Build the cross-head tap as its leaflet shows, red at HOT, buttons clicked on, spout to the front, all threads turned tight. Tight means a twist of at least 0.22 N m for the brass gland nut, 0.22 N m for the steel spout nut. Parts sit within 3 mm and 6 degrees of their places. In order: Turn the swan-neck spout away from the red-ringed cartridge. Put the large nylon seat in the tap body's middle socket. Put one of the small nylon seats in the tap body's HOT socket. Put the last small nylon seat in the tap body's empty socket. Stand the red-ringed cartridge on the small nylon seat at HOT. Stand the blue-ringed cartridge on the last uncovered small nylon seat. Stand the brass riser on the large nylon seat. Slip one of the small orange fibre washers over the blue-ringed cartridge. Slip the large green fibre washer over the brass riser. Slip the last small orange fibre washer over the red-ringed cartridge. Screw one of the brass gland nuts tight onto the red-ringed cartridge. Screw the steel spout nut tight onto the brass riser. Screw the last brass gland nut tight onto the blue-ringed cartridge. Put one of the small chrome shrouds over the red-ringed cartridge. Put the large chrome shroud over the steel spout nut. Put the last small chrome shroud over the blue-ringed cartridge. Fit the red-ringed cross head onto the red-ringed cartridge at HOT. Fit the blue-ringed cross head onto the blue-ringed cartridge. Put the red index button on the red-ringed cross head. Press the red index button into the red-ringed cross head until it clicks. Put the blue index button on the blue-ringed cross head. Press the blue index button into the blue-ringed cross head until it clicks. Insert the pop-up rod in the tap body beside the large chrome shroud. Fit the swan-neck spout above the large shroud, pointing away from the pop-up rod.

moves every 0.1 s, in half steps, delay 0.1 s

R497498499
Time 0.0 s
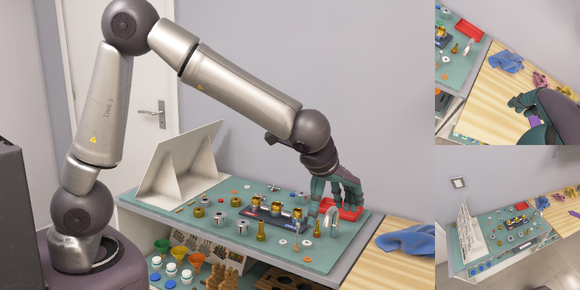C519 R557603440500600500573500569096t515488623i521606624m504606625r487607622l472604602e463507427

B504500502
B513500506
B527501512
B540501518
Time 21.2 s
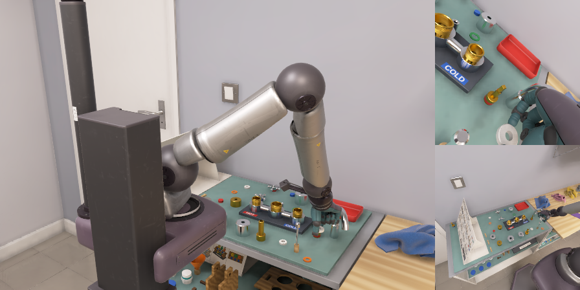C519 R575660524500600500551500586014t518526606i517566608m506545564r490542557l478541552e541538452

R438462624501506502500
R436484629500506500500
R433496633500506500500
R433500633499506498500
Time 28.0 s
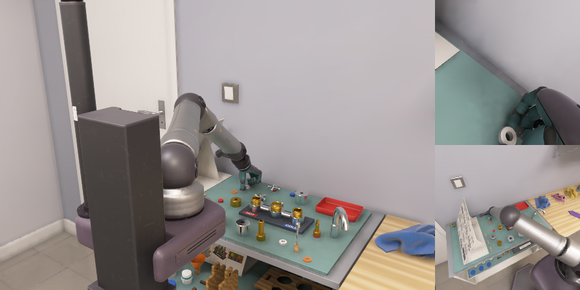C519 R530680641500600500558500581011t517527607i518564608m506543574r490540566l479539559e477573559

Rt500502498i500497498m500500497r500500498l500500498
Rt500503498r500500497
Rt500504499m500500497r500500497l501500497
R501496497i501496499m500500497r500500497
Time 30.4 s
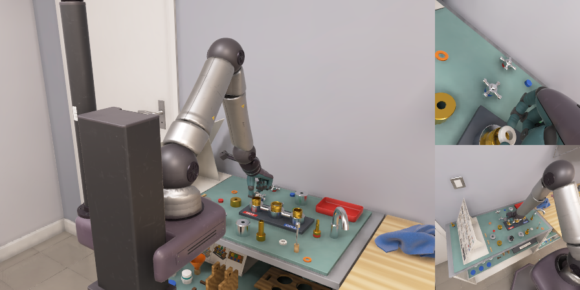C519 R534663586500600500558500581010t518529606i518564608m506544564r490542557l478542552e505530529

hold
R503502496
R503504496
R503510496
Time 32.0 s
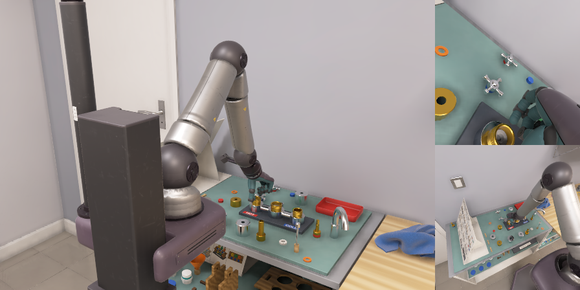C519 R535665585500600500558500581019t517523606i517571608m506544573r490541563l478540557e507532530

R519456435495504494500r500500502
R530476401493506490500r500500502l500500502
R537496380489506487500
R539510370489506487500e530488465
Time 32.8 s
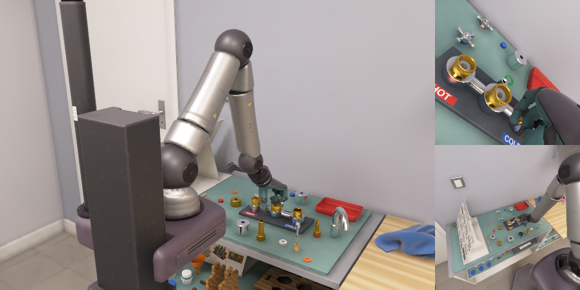C519 R545661553512599491563500578022t517521606i517572608m506544574r490540566l479539560e510524519

R534538379490506489500e554528492
R528548402491504491500e557542503
R518554436
R508548467
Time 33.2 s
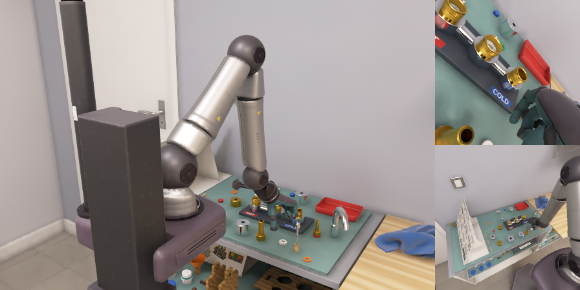C519 R551668534517597485565500576022t517521606i517572608m506544574r490540566l479539560e518528516

R503530488499502498500
hold
hold
hold
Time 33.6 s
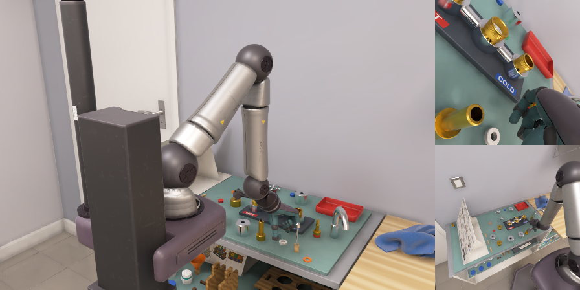C519 R552673532518597484565500576022t517521606i517572608m506544574r490540566l479539560e523534518

R499516498
R500530500
R500542500
R502538499t500505500i500495500
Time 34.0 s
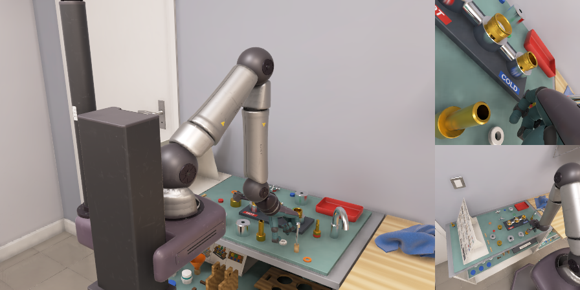C519 R552676532518597484565500576022t517521606i517572608m506544574r490540566l479539560e524536520

R499528498
R499516498i501495500
Ri501495500
Rt501502500i501495500
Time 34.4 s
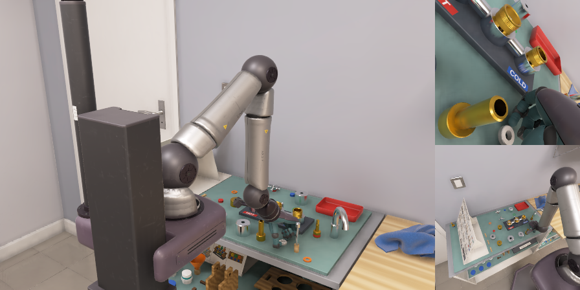C519 R552680532518597484565500576014t517526606i517567608m506544574r490540566l479539560e527541522

Rt501502500i501495500
Rt500503500i500495500
Rt500500499i500499499
Rt500502498i500497498m500500498r500501498l500500498
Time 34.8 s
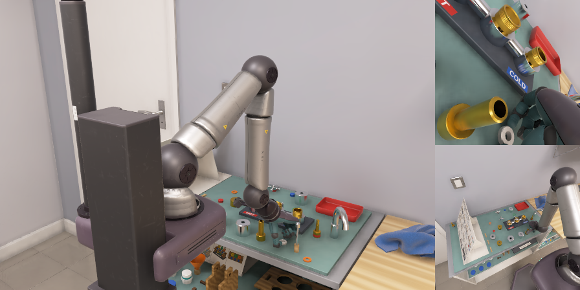C519 R552680532518597484566500576011t517528607i518564608m506544574r490540566l479539560e527542522

Rm500500497r500500497
Rt500503499i500496499m500500497r500500497l500500497
R499498498m500500497r500500497
R499494498m500500497r500500497l501500498
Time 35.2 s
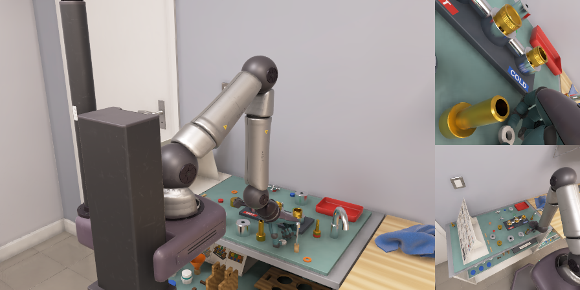C519 R552680532518597484565500576010t517529606i518564607m506544571r490540563l479540557e527542522

R500478500i501496499m500500497r500500497l501501498
R501456502t500501500i501497499m500500497l500500498
R511432517t499500500r499501499l500501498
R524416540500504500500m500501500l500500499
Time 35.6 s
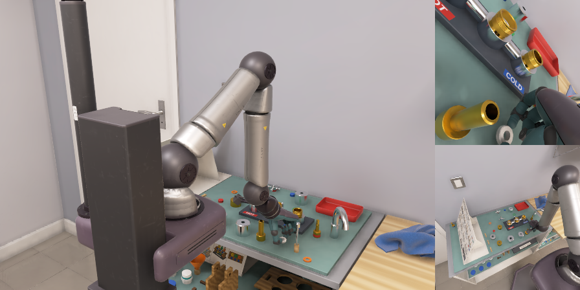C519 R552676532518597484565500576010t518529606i518563607m506544567r491540560l479540555e526539521

R542418568500506500500t500500499m500500501
R555432594500508500500l500500501
R562450610500508500500
R565462615500510500500
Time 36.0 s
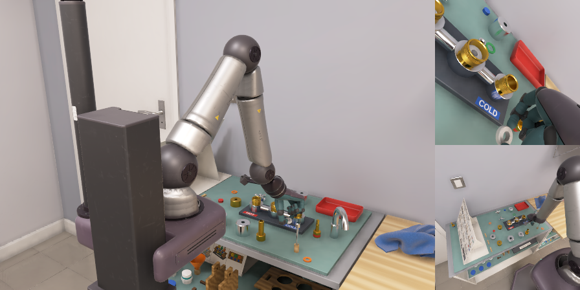C519 R559664544518597483568500573010t517528606i518563607m506544567r490541560l478540554e515528519

R554478602
R540500576500506500500
R524514544
hold
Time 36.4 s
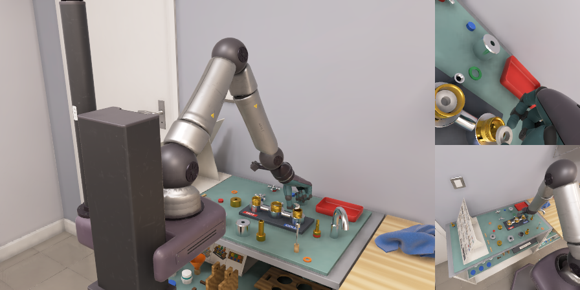C519 R567661560516597482571501570010t517528606i518563607m506544567r490541560l478541555e508530527

R504506505
hold
hold
R501500497498500501500
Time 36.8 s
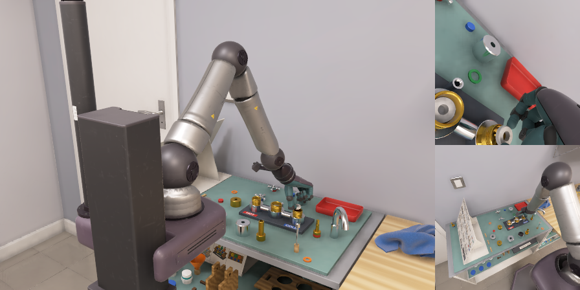C519 R568663561516597482571501570010t517528606i518563607m506544567r490541560l478541555e507533530

R504502498495500503500
R504502498493500504500
R504502498492500506500
R501506497
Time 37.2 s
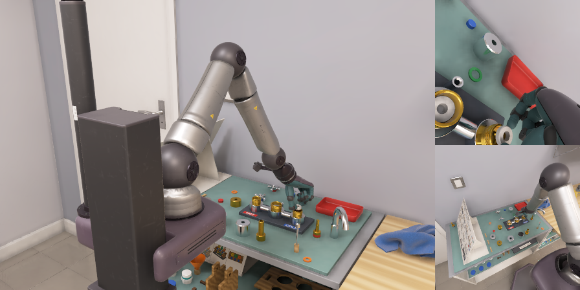C519 R569663561515597479571504570010t517528606i518563607m506544567r490541560l478541555e507533531

R503512496i500499500
R500512496
R499510498t500499500i500501500
R499504498t500496501i500503500
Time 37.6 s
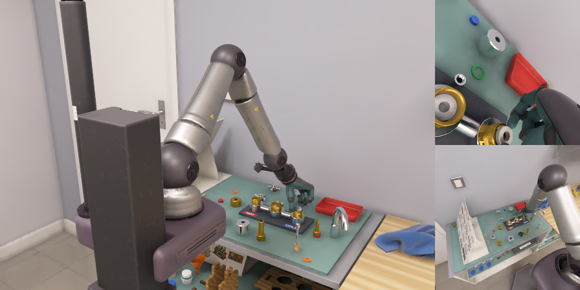C519 R569665561513597478571506570010t517528606i518563607m506544567r490541560l478541555e506535533

Rt499494500i499506500
Rt499497500
hold
Ri500503501m500500502r500500502l500500501
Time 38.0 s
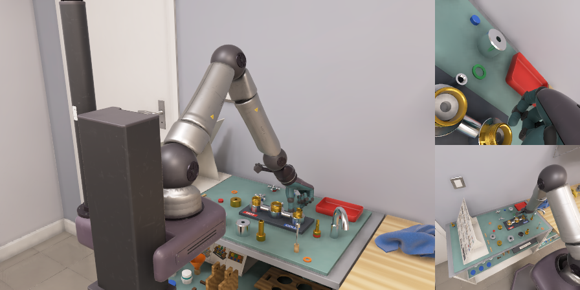C519 R569666561513597478571506570018t517523606i517568607m506544567r490541560l478541555e507535533

Rm500500504r500499503l500499503
R500492496503500501500m500500505l501498503
R502482495510500506500i499501500m500500504r500500502l501499503
R501468493520502513500m500500503r500500502
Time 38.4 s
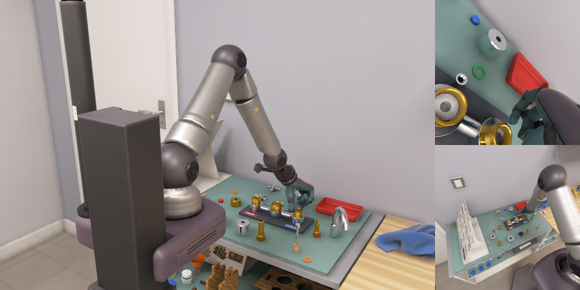C519 R569665561513597478571506570018t517524606i518570608m506544572r490540563l478539558e507535533

R503454492529502519500r500500502
R504448494531500518500r500500502
R505452496530500516500
R503464496521500512500
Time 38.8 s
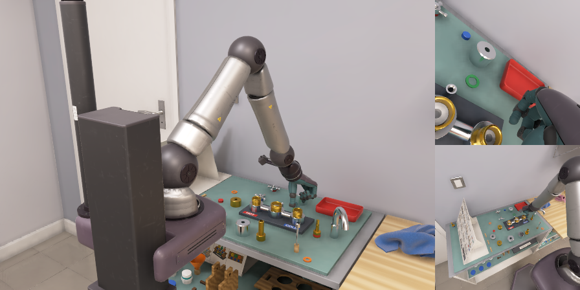C519 R569659560504600492571503570019t516524606i517571608m506544574r490540566l479539559e518529517

R502478499512500507500
hold
hold
hold
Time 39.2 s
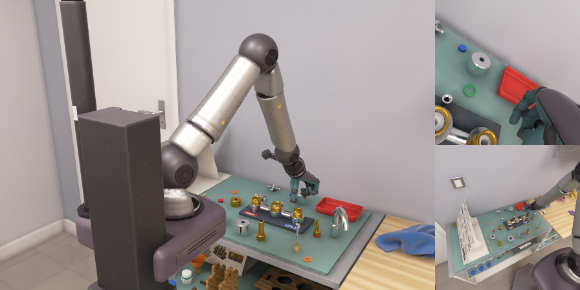C519 R569655561500600499571500570019t516524606i517571608m506544574r490540566l479539559e525527505

hold
Rt500499501i500501502m500500501
Rt501494509i500508511m499501512
Rt502482517i502521517m499510532
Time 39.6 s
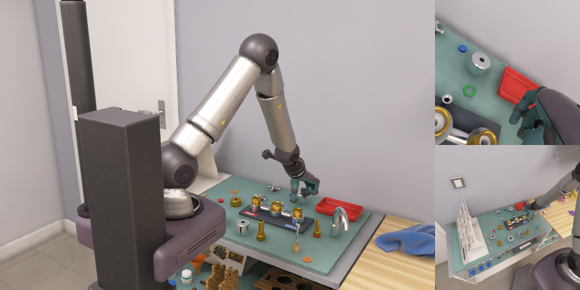C519 R569655561500600499571501570020t517523607i517572610m506544575r490540566l479539559e525527505

Rt499473515i503529512m499539545
Rt500473506i505523504m501559535
Rt499484500i504508500m501542516
Rt498493499i504503499m501523501
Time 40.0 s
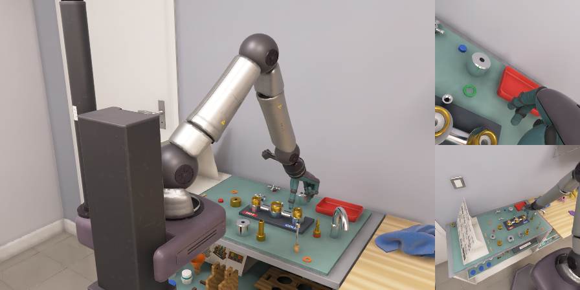C519 R569655561500600499571501570090t517493624i521604625m506591626r490540566l479539559e525527505

Rt498497499m500510499
Rm500507500
hold
Rt500499500
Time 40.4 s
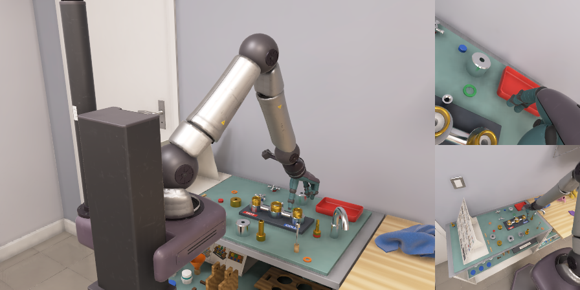C519 R569655561500600499571501570096t515488623i524605624m506606625r490540566l479539559e525527505

hold
hold
hold
R501488493499494498500t500512502i500483502m500488500
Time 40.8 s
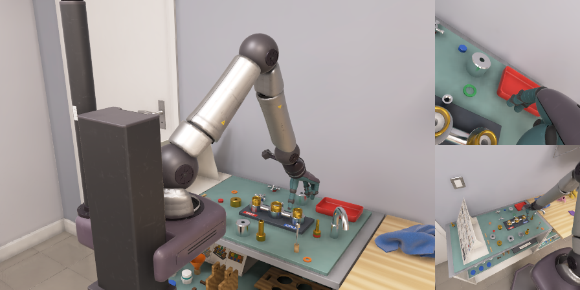C519 R569655561500600499571501570096t515487623i524605624m506607625r490540566l479539559e525527505

R505478488498488496500
R512484479495478494500t500513501i500486501m500489500
R515498471494470492500t500510500i500490500m500488500
R519510466493462490500t500509500i500490500m500488500
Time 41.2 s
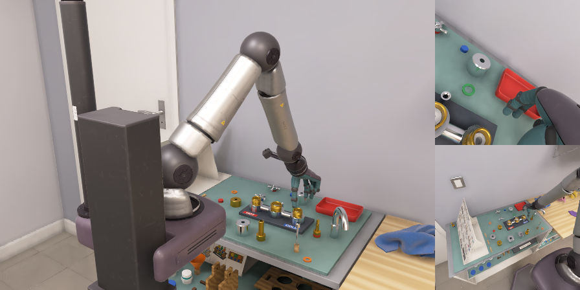C519 R570653559502600498565500576073t515502625i524587626m506593626r490540566l479539559e525525502

R522516463492458488500t500509500i500490500m500488500
R521516461494458487500t500509500i500496500m500488500
R521518461494458487500t500509500i500494500m500495500
R521518461496458487500t500508500m500495500
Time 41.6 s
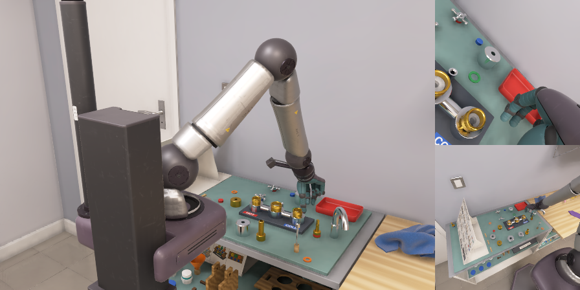C519 R574656553510599495546500589049t515513625i524577626m506577626r490540566l479539559e533529491

R521518461496458487500t500501499i500495499m500497499
R521516461496458487500t500503500i500499500m500497500
R518516464497460486500t500504499i500499499m500498499
R516512470498468487500t500503500i500501500m501500500
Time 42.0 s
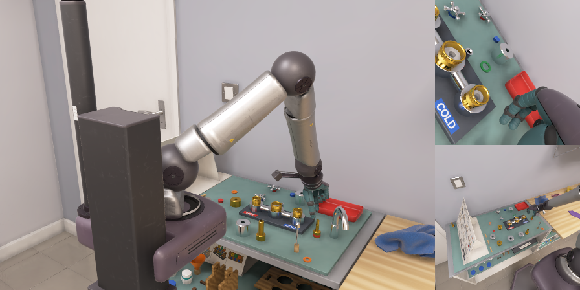C519 R578659547518598495524501597039t515519625i524572625m506573625r490540566l479539559e541535477

R511510477500476491500
R506504486500486496500
hold
Rm499500500
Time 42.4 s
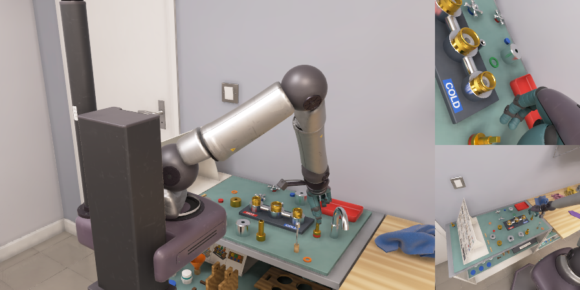C519 R580660543524597497511500599037t515521624i524573625m507573625r490540566l479539559e546541466

hold
hold
hold
hold
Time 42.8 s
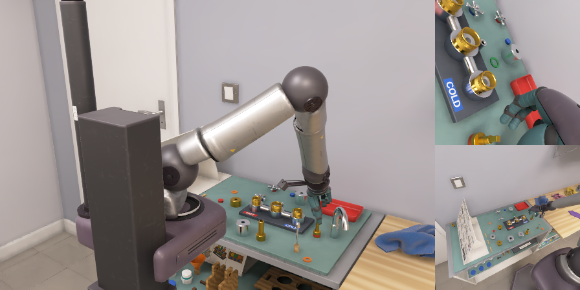C519 R580660543524597497510500599038t515521625i524573625m506573625r490540566l479539559e546542465

hold
R496500500
hold
hold
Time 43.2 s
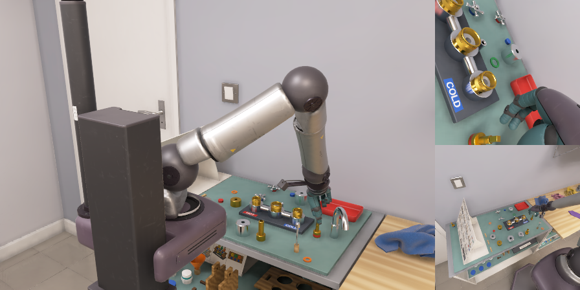C519 R580660543524597497510500599038t515521625i524573625m506573625r490540566l479539559e546542465

hold
hold
R499514498
R499532498
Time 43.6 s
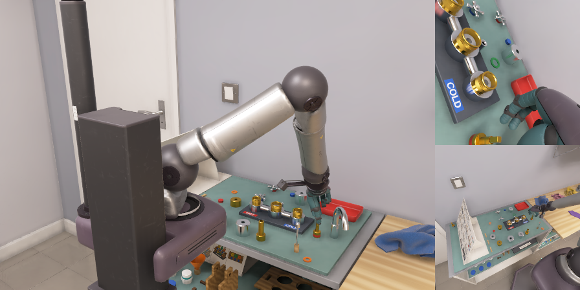C519 R580661543524597497510500599038t515521625i524573625m506573625r490540566l479539559e546542465

R499552498
R497560499t500505500i500495500m500495500
R497558499
R497548499t500505500i500495500m500495500
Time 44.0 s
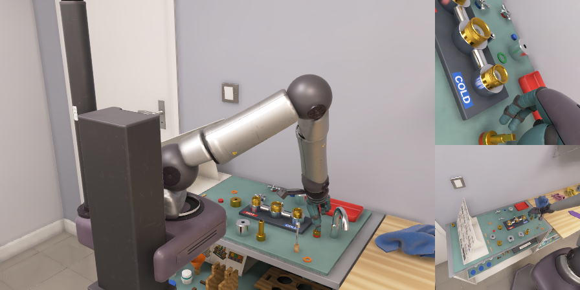C519 R580669543523597497510500599032t515523625i524570625m506571625r490540566l479539559e549546467

R499532498t500505500i500495500m500495500
Rt500504500i500495500m500495500
R497506499t500505500i500495500m500495500
Rt499504500i500497500m500495500
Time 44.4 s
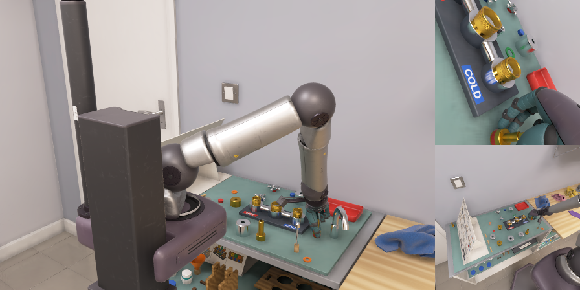C519 R580674543524597497510500599021t515528625i524564626m506564625r490540566l479539559e551551468

Rt500501500i500499500m501500500
Rt500506498i499497499m500498499r500500499
Rt501512496i499494498m500495497r500500497l500500497
Rt501514495i499493497m500493497l501500497
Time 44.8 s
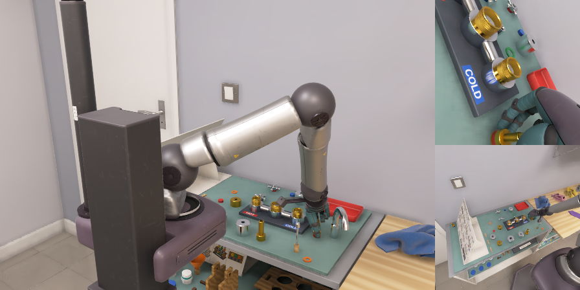C519 R580674543524597497510500599019t515530624i524563626m506564625r490540565l479539559e552551469

Ri499493498r500500497
Rt501514496i499492498r500500497l501501498
R500496500l501501498
R500492500r500500497l500500498
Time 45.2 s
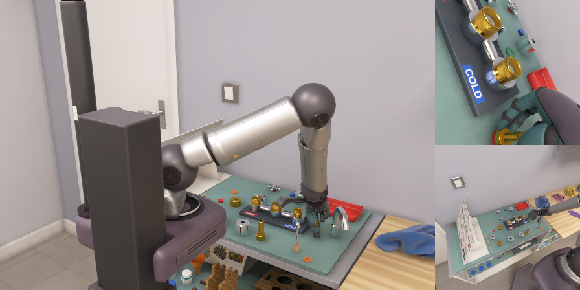C519 R580674543524597497510500599017t515530624i524563625m507563625r490540561l479540555e552551469

R498476501l500500498
R496452502t502514496r500501497l500500498
R488424508500506500500
R475400521500514500500r500501498l500501498
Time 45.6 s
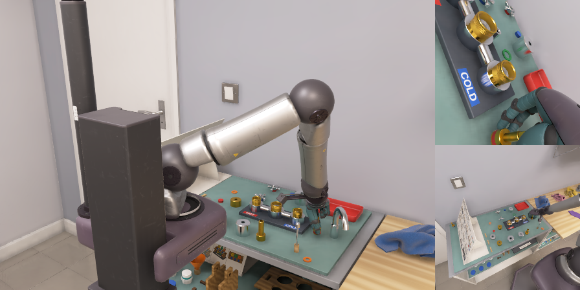C519 R580670543524597497510500599017t515530624i524563625m507563625r490540558l479540553e550549468

R455402540500524500500
R437424558500534500500
R425454570500542500500r500501499l500501499e388412672
R421474576499548498500e380438679
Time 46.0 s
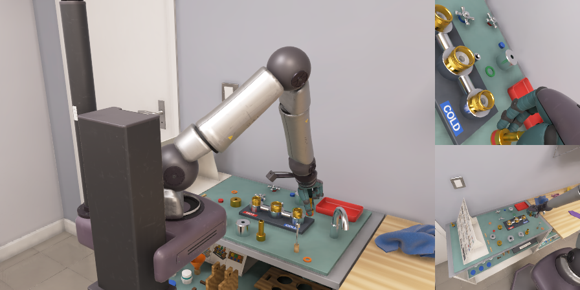C519 R573656550522597494524500597017t516530624i524563625m507563625r490541557l478541551e539532479

R420484577499550498500e376460670
R419490575499552498500r499502500e370476657
R420494573499550498500e365488644
R421496570497550499500e356500633
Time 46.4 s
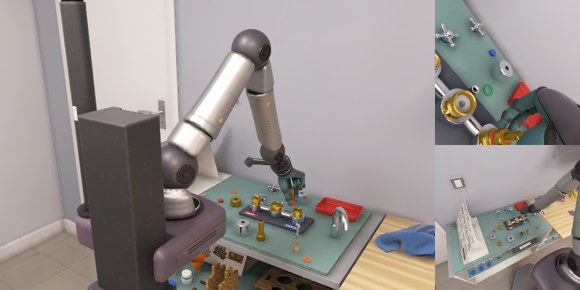C519 R560654562520597488550500587017t516530624i524563625m507563625r490543556l478542551e520524507

R424496568497546499500e345510620
R427496569499544498500e353518601
R430496567501542497500e394520570
R430496567501542497500e440520545
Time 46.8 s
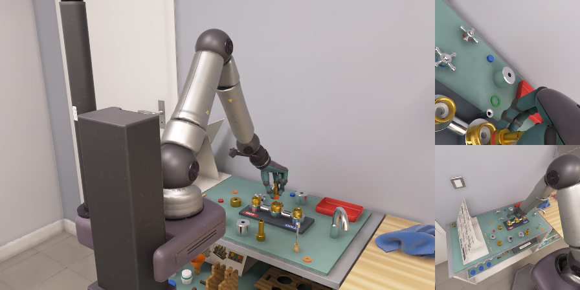C519 R547653574517597483571500570017t516530624i524563625m507563625r490543556l478542551e497524526

R427500565498544501500e474522533
R435510554498538501500e487528533
R450526538499528503500e493534535
R470528521498516501500
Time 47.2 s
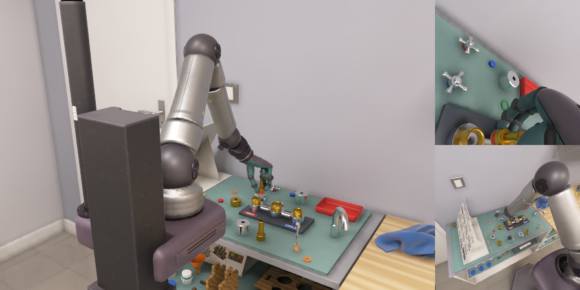C519 R536654584513597479585500552017t516530624i524563625m507563625r490543556l478542551e489528533

hold
R496506502500504500500
hold
hold
